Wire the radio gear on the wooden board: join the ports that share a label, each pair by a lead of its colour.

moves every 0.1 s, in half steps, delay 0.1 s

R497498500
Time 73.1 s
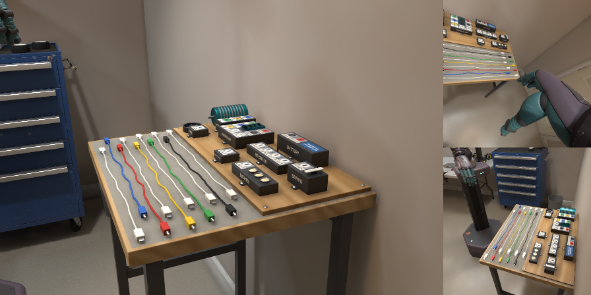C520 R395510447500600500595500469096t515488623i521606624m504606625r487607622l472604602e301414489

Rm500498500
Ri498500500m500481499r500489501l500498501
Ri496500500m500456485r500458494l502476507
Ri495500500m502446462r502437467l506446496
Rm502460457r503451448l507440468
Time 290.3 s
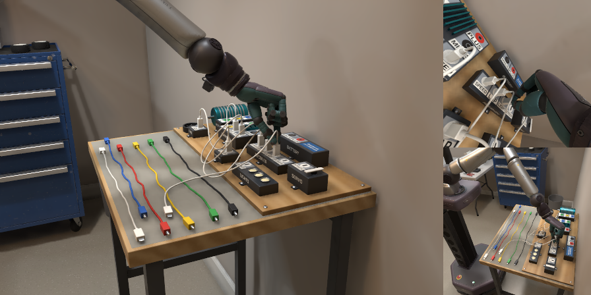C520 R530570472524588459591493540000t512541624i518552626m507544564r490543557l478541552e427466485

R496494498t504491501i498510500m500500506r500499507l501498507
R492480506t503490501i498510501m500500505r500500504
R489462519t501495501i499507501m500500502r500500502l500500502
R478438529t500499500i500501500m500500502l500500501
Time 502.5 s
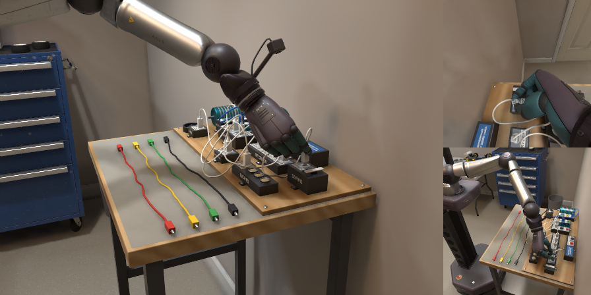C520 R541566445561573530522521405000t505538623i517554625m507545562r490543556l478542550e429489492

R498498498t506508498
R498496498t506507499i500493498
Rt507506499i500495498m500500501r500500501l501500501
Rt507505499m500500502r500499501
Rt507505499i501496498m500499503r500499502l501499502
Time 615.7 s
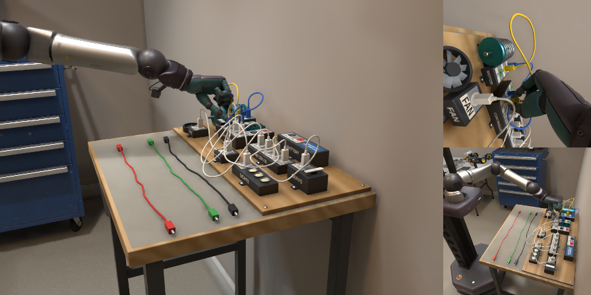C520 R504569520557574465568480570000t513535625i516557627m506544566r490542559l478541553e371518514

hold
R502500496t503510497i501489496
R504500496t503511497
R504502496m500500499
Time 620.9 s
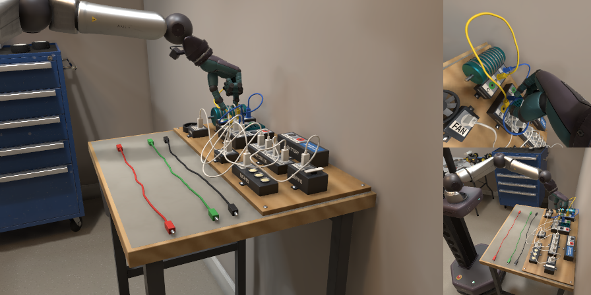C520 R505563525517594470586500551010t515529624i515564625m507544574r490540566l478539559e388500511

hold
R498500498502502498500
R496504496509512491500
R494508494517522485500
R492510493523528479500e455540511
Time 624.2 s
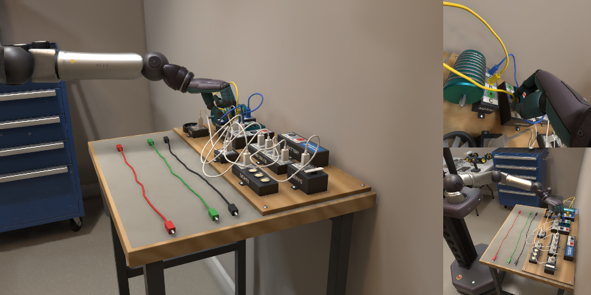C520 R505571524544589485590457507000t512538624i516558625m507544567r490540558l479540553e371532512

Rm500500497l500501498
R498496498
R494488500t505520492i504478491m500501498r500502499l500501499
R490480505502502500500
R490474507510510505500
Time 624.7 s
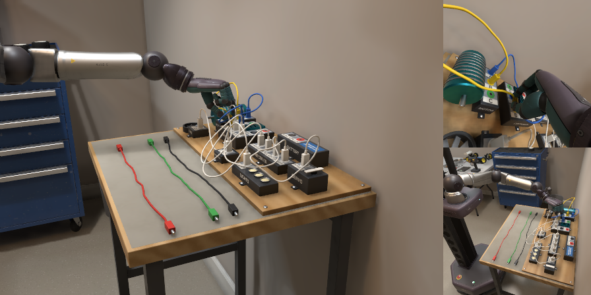C520 R505570524544589485590457506000t512538624i518558626m507545563r490542556l478542551e370532512

R492476506519520511500
R496480502527528512500t505519493i501480491r500501499
R498484498531532514500
R498486498533534512500
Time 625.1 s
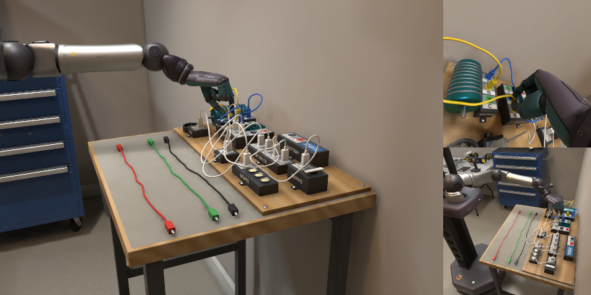C520 R504567526538592490592462493000t512538624i518558626m507545563r490543556l478542551e371530512

R498486496533534510500
R496488496533534508500e512498499
R496488496532534506500
R496490496532534504500
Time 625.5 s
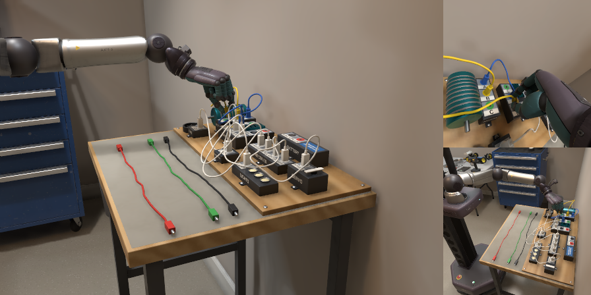C520 R503565526532595501590470469000t512537624i518558625m507545563r490543556l478542551e374527513

R496490496534534502500
R496490496534534500500
R494490496534534498500
R494490494532534494500
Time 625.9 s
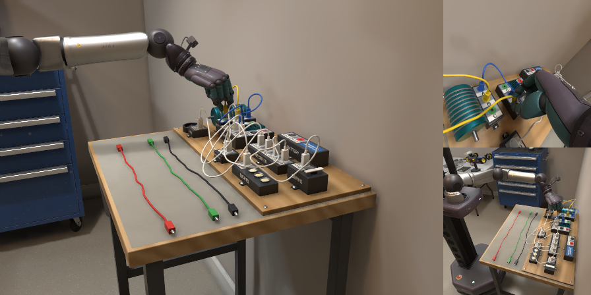C520 R502564526532594513582479447000t512537624i518558625m507545563r490543556l478542551e375527513

R494492494532534492500
R496494492530536492500e496522496
R495494490529536490500
R497498488529536488500
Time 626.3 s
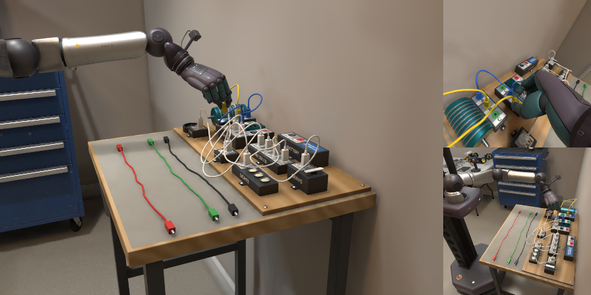C520 R502563526539589522569487429000t512537624i518558625m507545563r490543556l478542551e374528513

R497502490529536486500
R497508490529536486500
R500510492527536486500
R502516492521530487500
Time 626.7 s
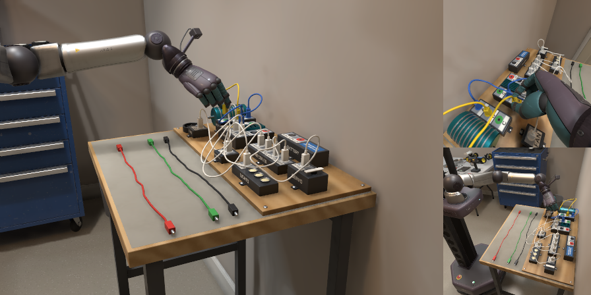C520 R502563525551582527553495415000t512537624i518558625m507545563r490543556l478542551e374532512

R503520490513522489500
R504516492508512494500
hold
hold
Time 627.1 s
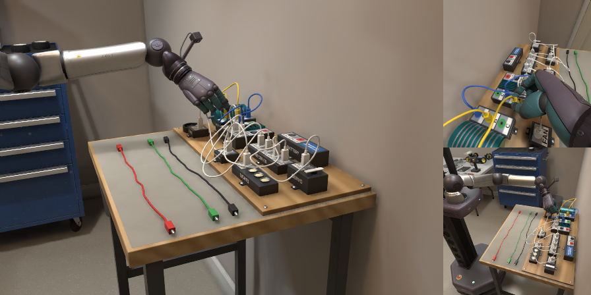C520 R503566524558577527542499409000t512537624i518558625m507545563r490543556l478542551e374537511

hold
hold
R500502496t505521492i502479491
R502506494t505522491i502478490
R503506488
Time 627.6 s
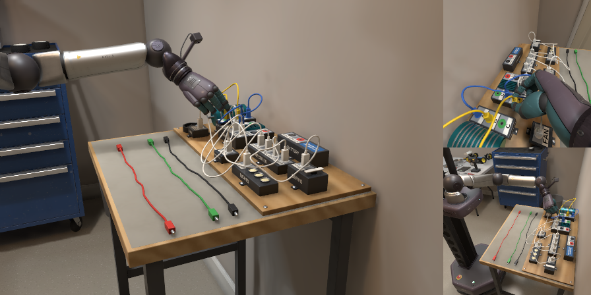C520 R503566524559577527542500409000t512537624i517558625m507545563r490543556l478542551e374537511

R507502484
R509500479
R509498477
R505498482
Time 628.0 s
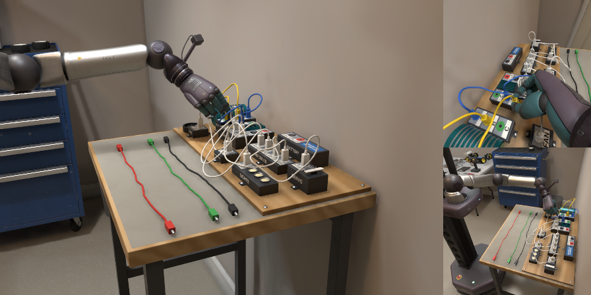C520 R504567522559577527542500409000t512537624i516558625m507545563r490543556l478542551e375537511

hold
hold
hold
R502498496506500502500
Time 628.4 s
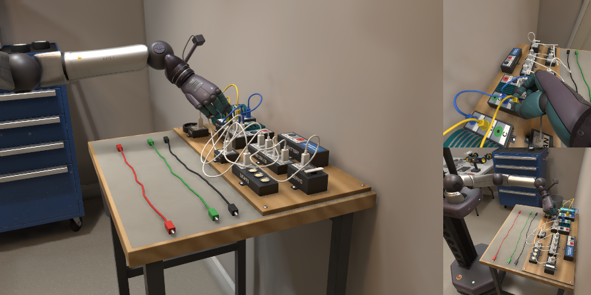C520 R505567520558577527542500409000t512537624i516558625m507545563r490543556l478542551e375537511

R504496492510500503500
R505494490514500505500
R505496490514500507500
R504500492510500505500
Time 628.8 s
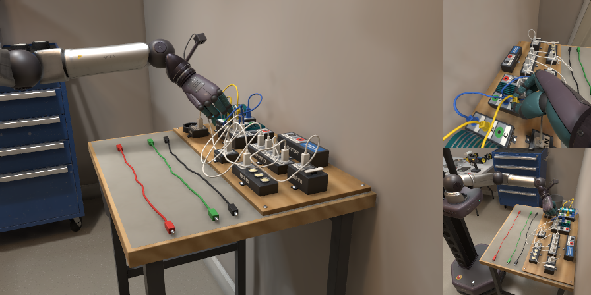C520 R505567519557576531542505409000t512537624i516558625m507545563r490543556l478542551e375535511

R500506496
R498508496
R498508496498500498500
R496508496496500498500
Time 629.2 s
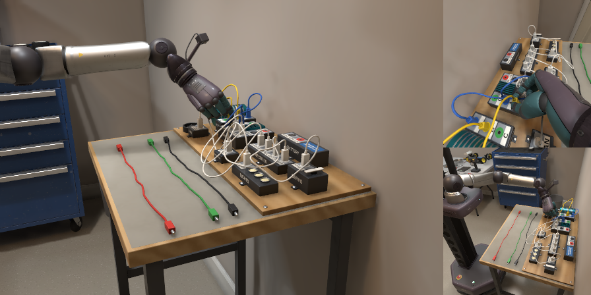C520 R506568519556576533542509410000t512537624i516558625m507545563r490543556l478542551e376533512

R496508494494500498500
R496508494496500498500
R496506496
hold
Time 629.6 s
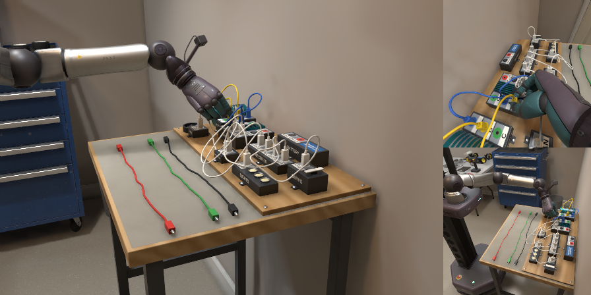C520 R505569519557576531542506409000t514537624i516557625m507545563r490543556l478542551e375534511

hold
hold
R498508498498502498500t504527489i505474488
R496510498496502494500t504528488i505473487e492508498
R494514498492496493500e484506499
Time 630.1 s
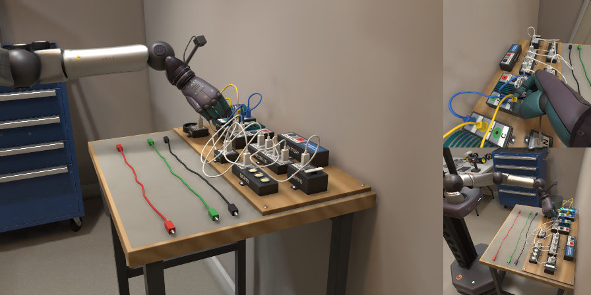C520 R505569519557576531542506409000t514537624i516557625m507545563r490543556l478542551e375535511

R494518498490490493500e482506499
R496520498492500496500e494514496
R498522500496512498500e506510498
R500522500498512500500e506498500
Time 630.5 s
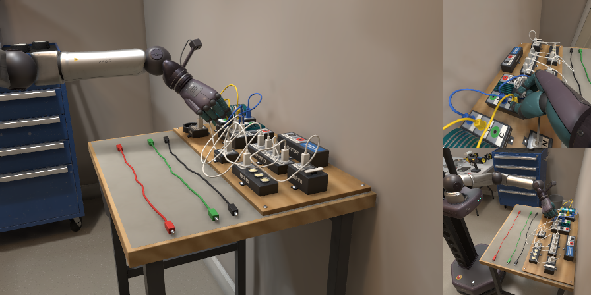C520 R504569519560575529544499410000t515537624i516557625m507545563r490543556l478542551e373535511

R500522498498502502500e500490502
R500516498500496502500e496488502
Re498492502
R498514498500498502500
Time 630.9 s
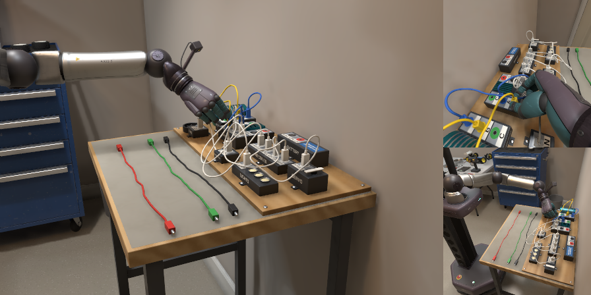C520 R505571519561574526541498409000t516537624i516557625m507545563r490543556l478542551e373534512

hold
hold
hold
R500514500498500502500
R502516500496500500500
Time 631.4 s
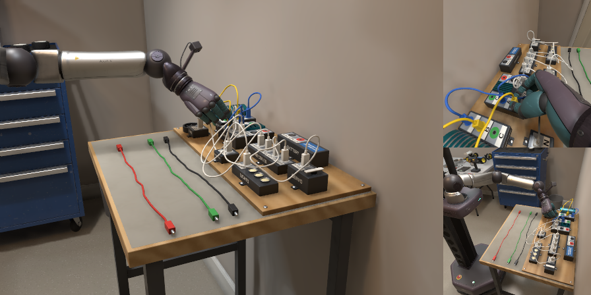C520 R505571519561574527542498409000t516537624i516558625m507545563r490543556l478542551e373533512

R498516496
R496514494500500502500
R498506494512500507500
R500500496525502511500
